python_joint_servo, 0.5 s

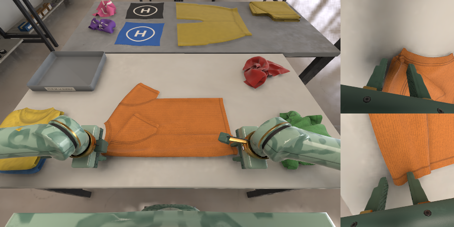R joints 44 60 -67 143 77 -111 21, 327 -222 26, 22 0 -98, 98 0 22, 36. L joints 65 62 -88 143 76 -102 25, 329 226 29, 21 1 -98, 98 1 21, 36. Torso joints 290. Base. Head 0 56. Camera 157 0 513, 56 0 -83, 0 -100 0
right.servo_j([0.762, 1.040, -1.162, 2.496, 1.349, -1.936, 0.375])
right.gripper.move(0.036)
left.servo_j([1.126, 1.083, -1.542, 2.493, 1.334, -1.780, 0.441])
left.gripper.move(0.036)
torso.move(0.290)
base.move(0.000, 0.000, 0.000)
head.move(-0.001, 0.978)

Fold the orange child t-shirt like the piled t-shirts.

right.servo_j([0.918, 1.030, -1.135, 2.496, 1.645, -2.054, 0.444])
right.gripper.move(0.038)
left.servo_j([1.279, 1.067, -1.481, 2.478, 1.644, -1.858, 0.440])
head.move(-0.001, 0.979)
